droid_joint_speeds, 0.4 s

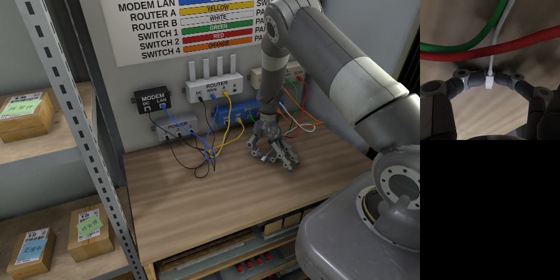R joints 6 60 -22 92 -134 -52 -49, 566 -188 7, -12 11 -99, -95 -31 8, 13, tips 0 -20 158, 30 125 156, 0 17 160, -30 124 157. Torso joints 883. Base. Camera 2 438 711, 68 -44 -59, -56 -82 -4

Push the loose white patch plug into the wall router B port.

[0.00, -0.01, -0.01, 0.01, 0.00, -0.01, 0.00, 1.00, 0.000, 0.023, -0.015, 0.000, -0.014, 0.012, 0.000, -0.043, -0.028, 0.000, -0.012, 0.010, 0.000, 0.000, 0.000, 0.000]
